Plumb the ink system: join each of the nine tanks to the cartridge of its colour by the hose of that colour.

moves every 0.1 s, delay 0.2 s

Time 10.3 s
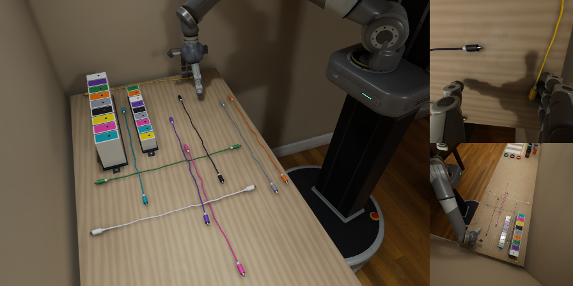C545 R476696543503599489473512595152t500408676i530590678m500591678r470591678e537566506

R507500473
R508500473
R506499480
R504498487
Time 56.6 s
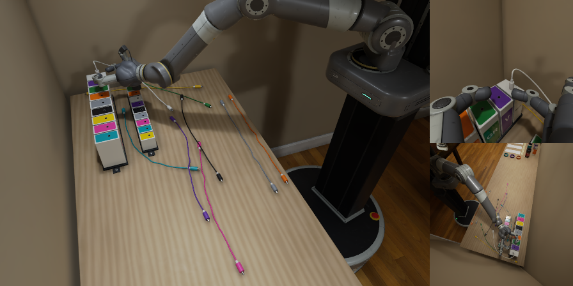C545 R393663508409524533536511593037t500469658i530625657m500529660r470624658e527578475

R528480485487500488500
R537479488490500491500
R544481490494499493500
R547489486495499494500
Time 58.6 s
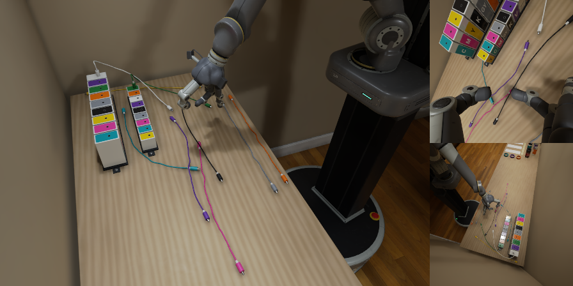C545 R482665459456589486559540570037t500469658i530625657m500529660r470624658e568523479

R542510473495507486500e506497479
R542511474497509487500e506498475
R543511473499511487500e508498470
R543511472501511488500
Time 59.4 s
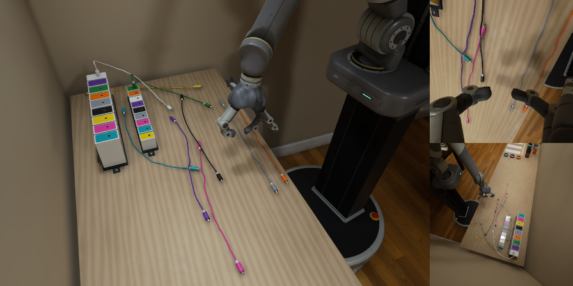C545 R521674436488598484587518547037t500469658i530625657m500529660r470624658e575520457

R541514474503511493500
R540520475503510494500e509510464
R537525477503509495500e505515461
R528527482502506497500e497516470
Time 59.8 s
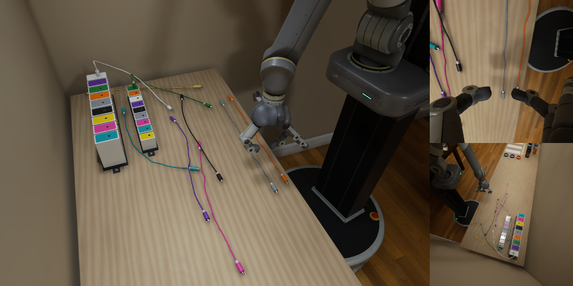C545 R540680425497599490595506530037t500469658i530625657m500529660r470624658e581521443

R519525488501503498500
R513518494
R508511496
R504505498
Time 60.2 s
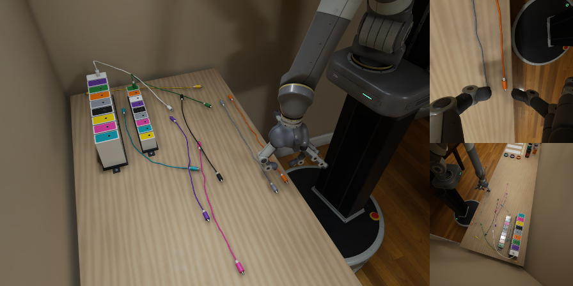C545 R552690417501600494598500521037t500469658i530625657m500529660r470624658e581528429

R501502499
hold
hold
R500508501500499500500t500505500m500496500
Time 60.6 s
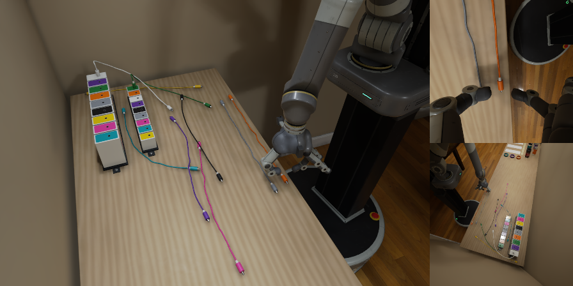C545 R555694416502600494598500521037t500469658i530625657m500529660r470624658e578530429

R499517501500497500500t500506500m500495500
R499518501m500495500
R499514501t500503500m500495500
R500509501t500502500m500495500
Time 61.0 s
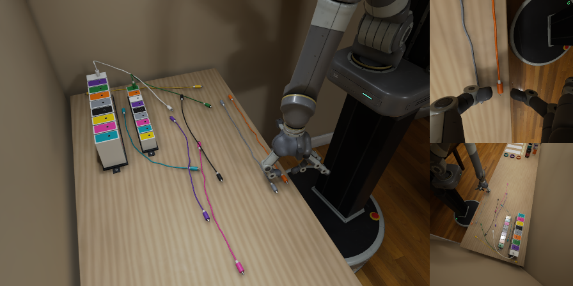C545 R555698416502600494597500523030t500472658i530625657m500526660r470624658e573533429

R500506500499499500500t500502500m500495500
Rt500503500m500495500
R500501500500500500500t500503500m500495500
R501502500t500504500m500496500
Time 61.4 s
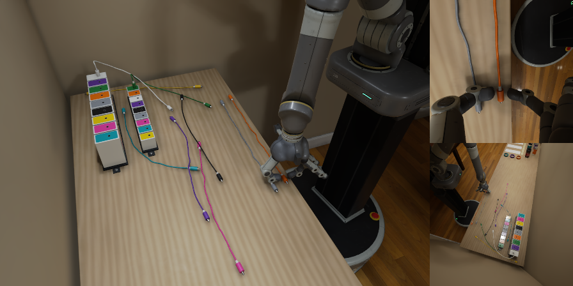C545 R555703416502600494597500524022t500475658i530625657m500521660r470624658e566537431

Rt500504500m500496500
Rm500496501
Rt500504501m500496501
Rt500503499m500495498r500500499
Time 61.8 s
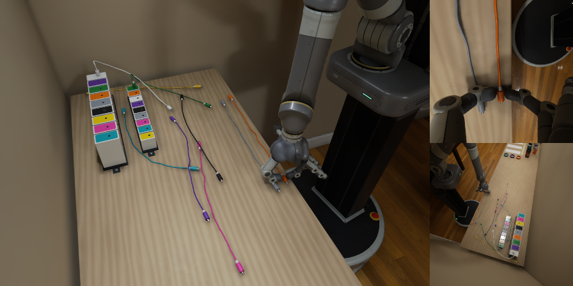C545 R555703416501600493597500524012t500479657i530625657m500515659r470624658e566537432

Rt500512494i500497503m500481489r500498502
R500497500t500519488i500493506m500470478r500495505
R500489500t500521486i500491508m500468475r500493506
R501478500t500521487i500492506m500468476r500492506
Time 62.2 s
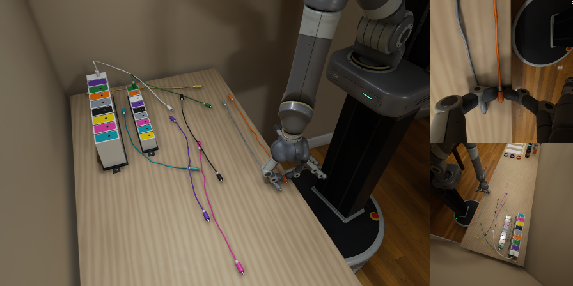C545 R555703416502600493597500524007t500482657i530624658m500512659r470621660e566537431

R500472500i500491506r500492506
R500481500i500494504r500493505
R500494500r500494504
hold
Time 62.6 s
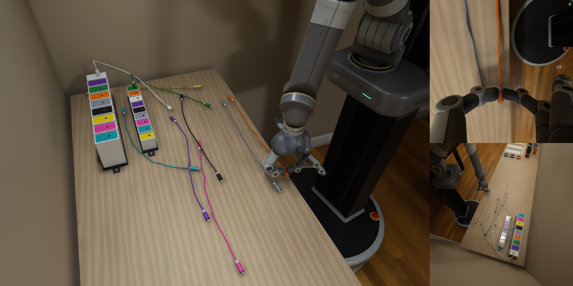C545 R555695416502600493597500524005t500483657i530610669m500511659r470612667e577530430

R500500500i500503498r500497502
Rr500497502
hold
hold
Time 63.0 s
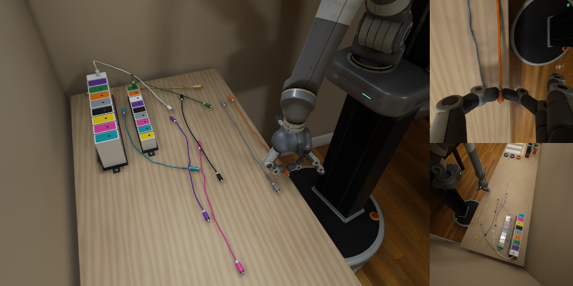C545 R555693416502600493597500524005t500483657i530604673m500511659r470607671e579529429

hold
hold
hold
R499482501
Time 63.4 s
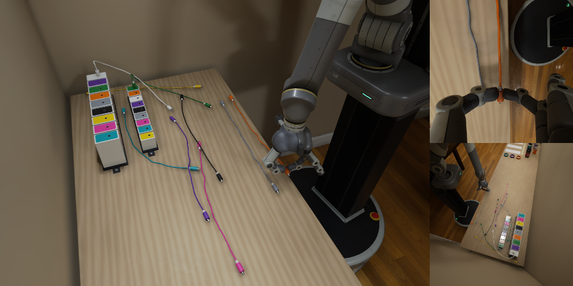C545 R555693416502600493597500524005t500483657i530604673m500511659r470604672e580529429

R497464503
R494457509
R488458517502500499500
R480461524503499497500
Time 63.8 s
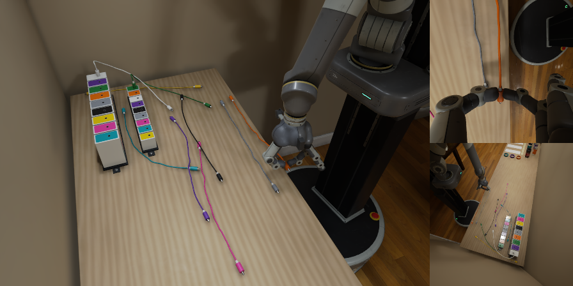C545 R554685417502600493597500524005t500483657i530604673m500511659r470604673e588524431

R476465529503499497500e512490515
R472469534504499497500e504494513
R471474537505498497500
R469476539505498497500
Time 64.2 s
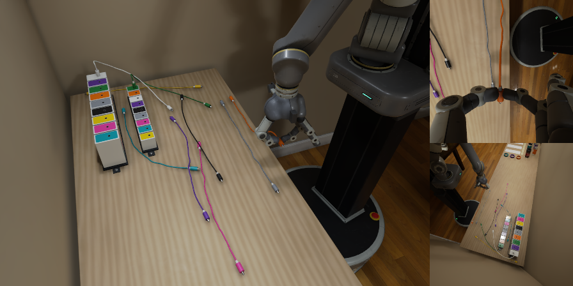C545 R548670424504600495597497525005t500483657i530604673m500511659r470604673e597517439

R469477539504498498500
R469478538504497499500
R470478538505497500500
R470477538505497501500
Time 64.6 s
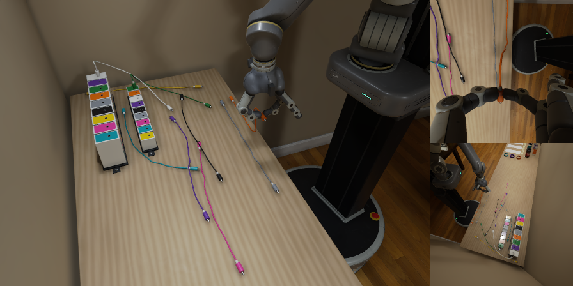C545 R534657443508600501596492528005t500483657i530604673m500511659r470604673e595515444

R471477538504497502500
R471478538504497504500
R471478538504496507500
R471477537504496509500
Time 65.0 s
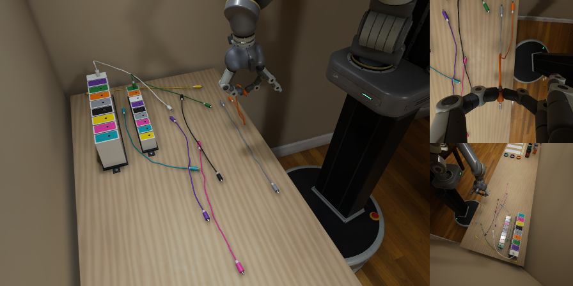C545 R520647460507599508594491532005t500483657i530604673m500511659r470604673e592515447

R472477538503497511500
R471478538503497514500
R472479538504498516500
R472480535504498517500
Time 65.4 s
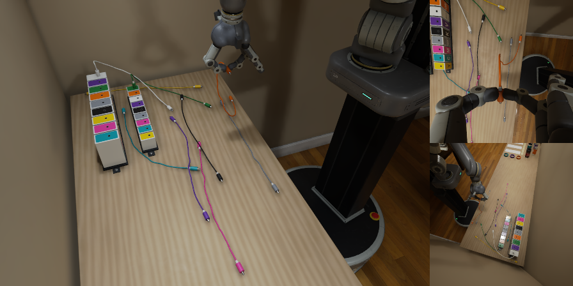C545 R507637476494599512593501537005t500483657i530604673m500511659r470604673e592514453

R471482534504498518500
R470485532504499518500
R470488530504499519500
R469492527504499519500e497499513
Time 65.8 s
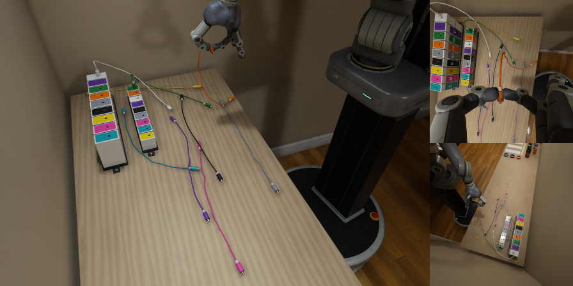C545 R493628493469594517589522541005t500483657i530604673m500511659r470604673e596511460

R470494525504499518500
R474496520504500515500
R479498515503500512500
R482500511503500511500
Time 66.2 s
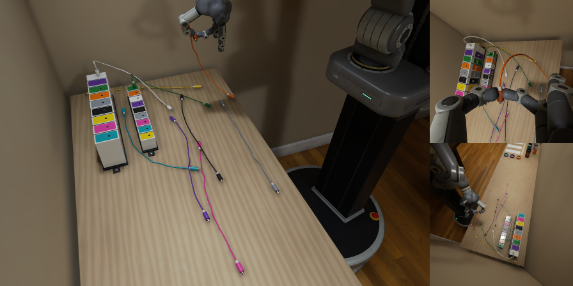C545 R479623505445581520579542544005t500483657i530604673m500511659r470604673e594511465

R484501511502500510500
R485501509502500509500
R483501510503500509500
R481502509503500509500
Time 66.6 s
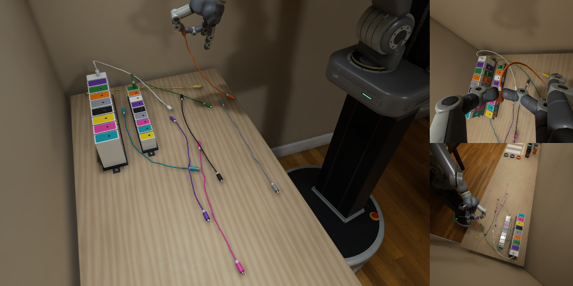C545 R470622511433571524572553546005t500483657i530604673m500511659r470604673e590512471

R478502511503500511500
R472503514503500513500
R467505517504500515500
R464507518505500516500
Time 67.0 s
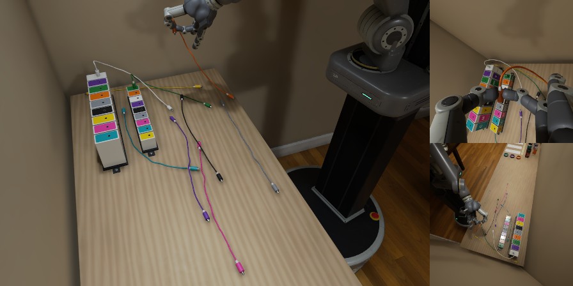C545 R463623515425561526565559548005t500483657i530604673m500511659r470604673e583514477

R466511517506500515500
R472517515505500514500
R481524509504500513500
R492530503504501511500
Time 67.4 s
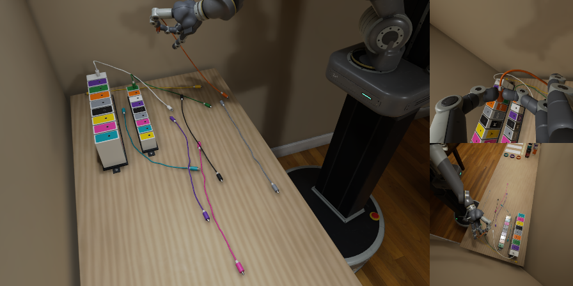C545 R446625524413539530549569553005t500483657i530604673m500511659r470604673e567523483

R496534496506500509500
R493536492508499509500
R488536492511499507500
R486533492515499503500
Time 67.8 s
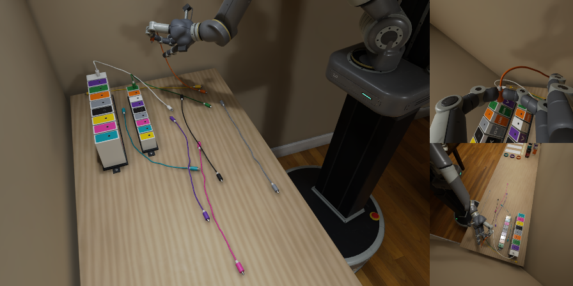C545 R440637526408522532538573557005t500483657i530604673m500511659r470604673e551537486

R487528492518499500500
R488524494519499499500
R487522494518499497500
R487522495517499495500
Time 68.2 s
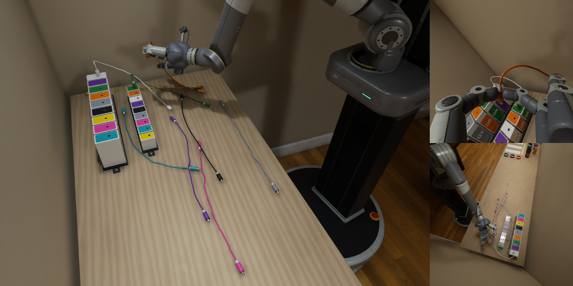C545 R435651522406510534533561573005t500483657i530605673m500511659r470604673e538555484

R488521494517499494500
R488522494517499493500
R486524493517499493500
R484526492517499494500
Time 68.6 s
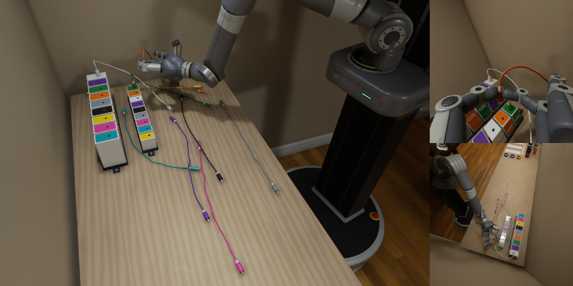C545 R429661520406506534534536587005t500483657i530605672m500511659r470604673e531567479

R484527492514499495500
R486524494508500496500
R489519495504500498500
R493513496
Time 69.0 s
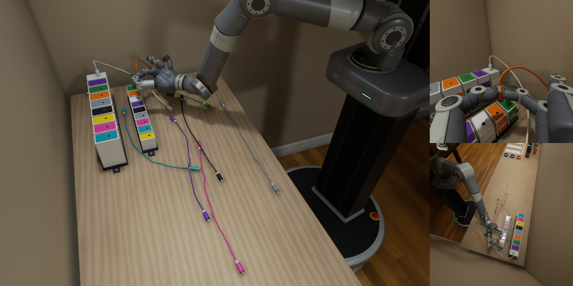C545 R422673517406506534534510593005t500483657i530605672m500511659r470604673e527580473

R496509498
hold
hold
hold
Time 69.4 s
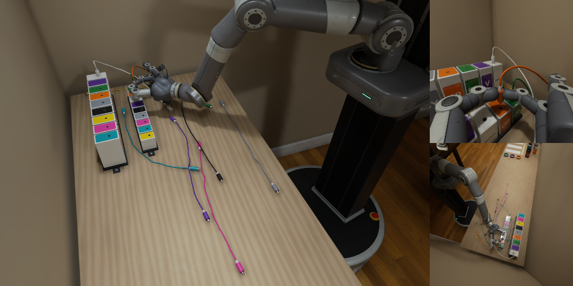C545 R418679515406506534535506594005t500483657i530605672m500511659r470604673e525588472

hold
R500503500501500500500
R500505501
R500506500
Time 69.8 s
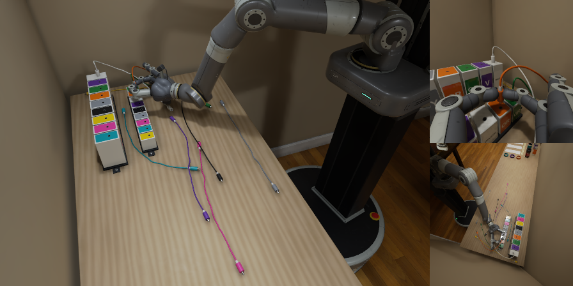C545 R418679515406506534535506594005t500483657i530605672m500511659r470604673e525588472

R500504500
R500505500
R500507500
R501508500
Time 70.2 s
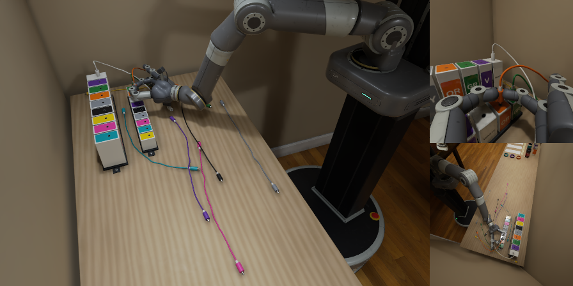C545 R418682515406506534535506594005t500483657i530605672m500511659r470604673e525590472

R501508500
R501511500
R501515500
R501519500500500499500
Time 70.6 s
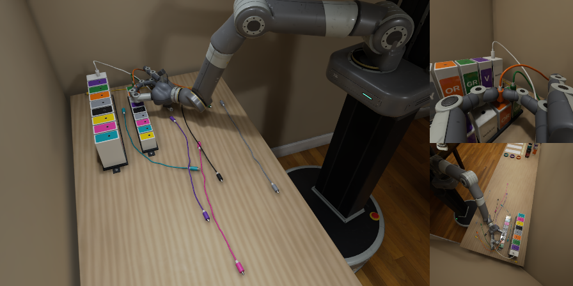C545 R418684515406506534535506594005t500483657i530605672m500511659r470604673e525592472

R501522500
R502518500
R501517500
R501510500
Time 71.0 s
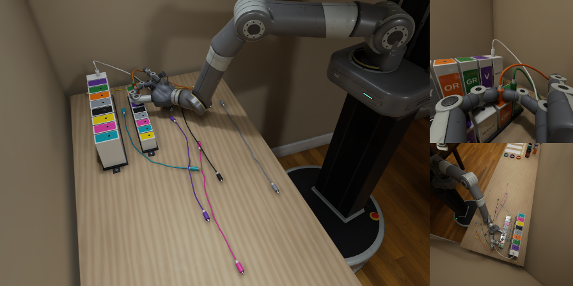C545 R418686515406504534534505594005t500483656i530605672m500511659r470604673e524595473

R501503500e500498496
R501502501
R501502500
hold
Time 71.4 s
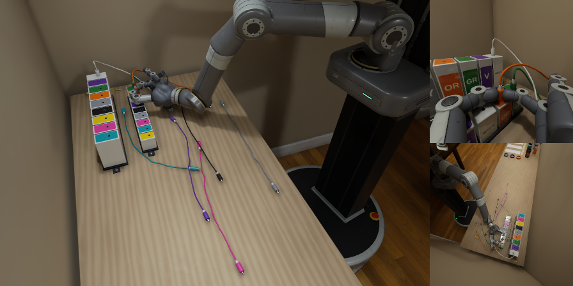C545 R418685515406506534534505594004t500484656i530605672m500511659r470604673e524594472

Rt500521487m500467475r500501499
Ri500504497
Rt500513492i500505496m500477484r500506496
R500501501t500497498i500514490m500499495r500513491
Rt500486502i500514490m500516500r500513491
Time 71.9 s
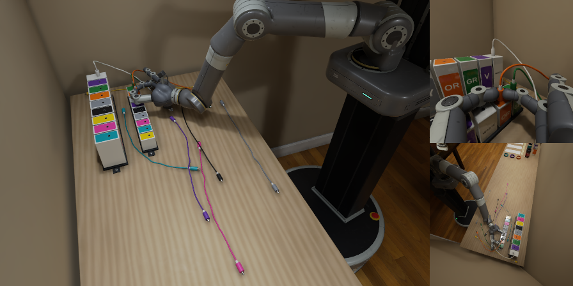C545 R418685515406506534534505594004t500484657i530605672m500511659r470604672e524594472

Rt500484503i500519485m500519501r500512491
R501500500t500486503i500511491m500517503r500509492
Rt500494501m500507501
R500498500r500504496
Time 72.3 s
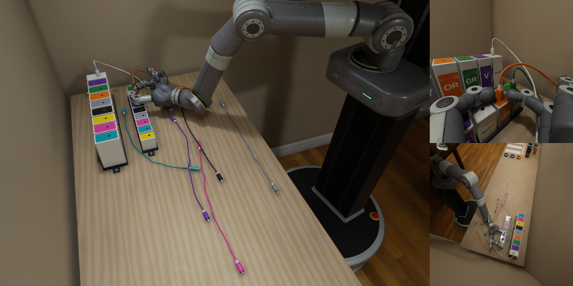C545 R418686515406506534534505594019t500477657i530616664m500519658r470617664e524594472

R501498499t500501499r500503497
R508497494m500499500
R515495488498500499500
R517490482494500496500r500503497
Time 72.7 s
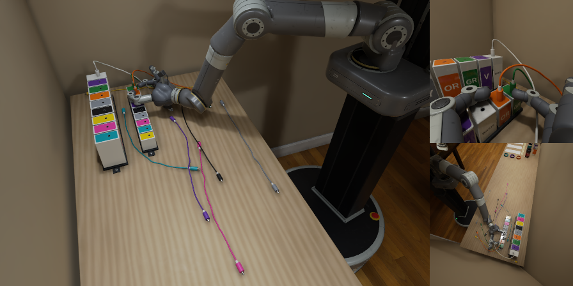C545 R418685515406506534535505594039t500468658i530625657m500530660r470620661e524593472

R516487478490500492500
R514486476487500490500r500503497
R513486476486499489500r500503497
R514486479486499488500r500503497
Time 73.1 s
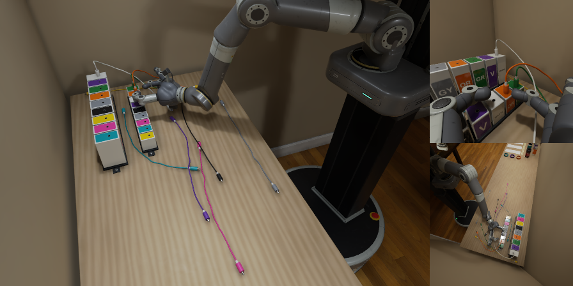C545 R426682508407515533535511593037t500469658i530625657m500529660r470618662e527581469

R515485480486499488500
R517484482486499488500
R520483483487497488500
R528480482489495489500r500506495
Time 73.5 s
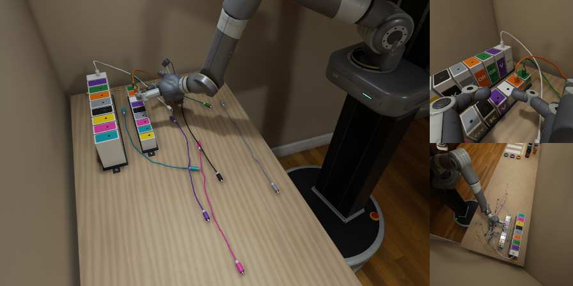C545 R431677499410534528537523590037t500469658i530625657m500529660r470616664e534561469

R536478479491494490500
R536483470491493490500
R531492462491492489500r500505496
R524500458491492488500r500505496e519482503
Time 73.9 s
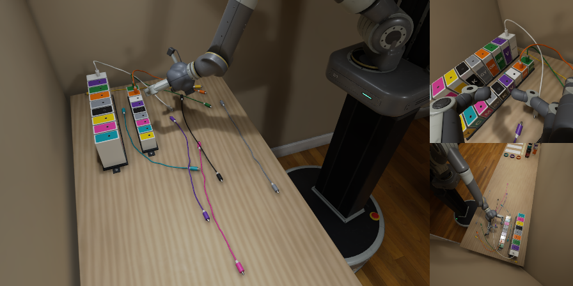C545 R445668489417554514537533587037t500469658i530625657m500529660r470617663e546542474

R519505455491493487500r500505496
R518507452491494486500r500504496
R517506453491496485500r500502498
R517507453491499484500r500503497
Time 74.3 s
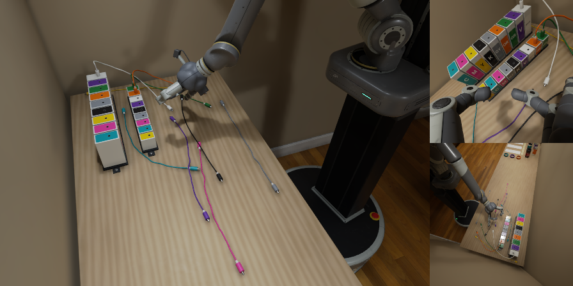C545 R457667471427568498534539586037t500469658i530625657m500529660r470623659e554533476

R517508452492501484500
R517507452493502483500
R517507453494504483500
R516507454495506483500
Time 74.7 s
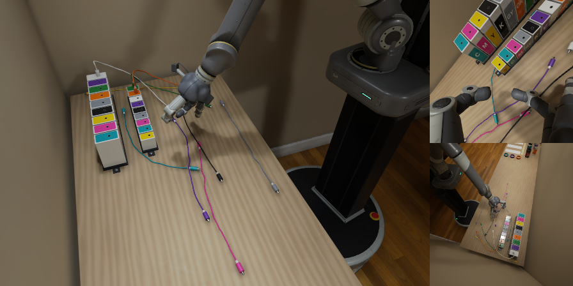C545 R465671450444582487542541581037t500469658i530625657m500529660r470622659e556531472

R516507452497507483500e499507462
R516507452499507484500
R517508453500507485500
R518508452501507485500
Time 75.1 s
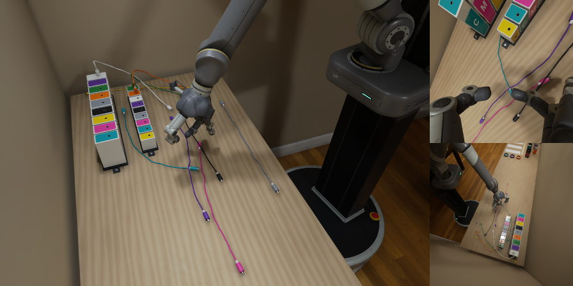C545 R473674429466593485558533574037t500469658i530625657m500529660r470622659e557533458

R517508452502507485500
R517510452503507487500
R518512453503506488500
R517518455503505490500e495527472
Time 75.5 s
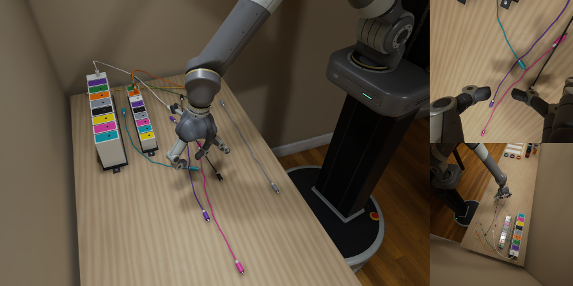C545 R482678408487599489572517567037t500469658i530625657m500529660r470622659e557540440

R515525459502505492500
R511527469501503495500
R509524478500501497500
R506518486
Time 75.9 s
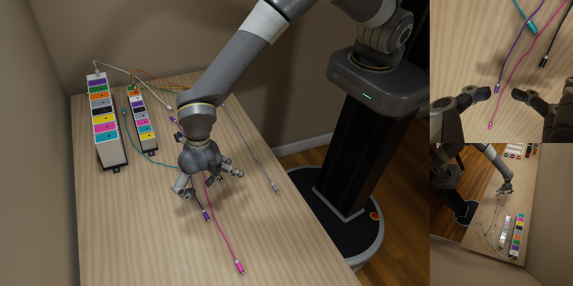C545 R489684390500600494579503561037t500469658i530625657m500529660r470622659e555552426

R503512492
R501506497
R501502499
hold
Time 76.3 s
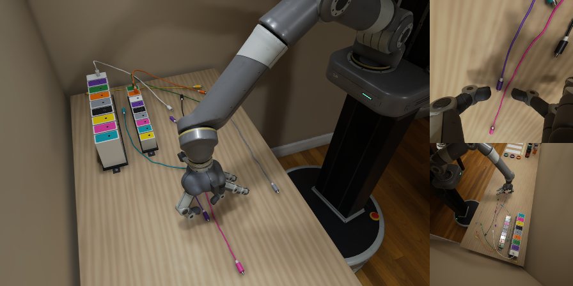C545 R493694381505600495580499560037t500469658i530625657m500529660r470622659e554559421

hold
R500507500500499500500t500504500m500496500r500503498
R499514501500498500500t500505500m500495500
R499515501m500495500
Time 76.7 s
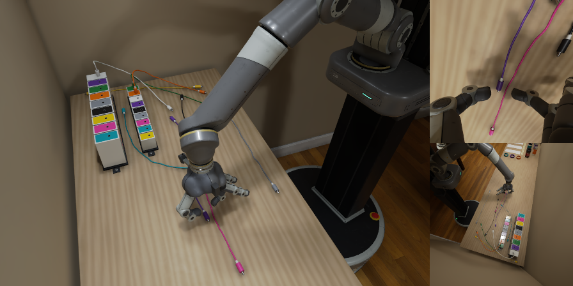C545 R493695381504600495580500560037t500469658i530625657m500529660r470622659e554560421

R500512500500499500500t500503500m500495500
R500508500t500503500m500495500
R500505500t500503500m500495500
Rt500503500m500495500
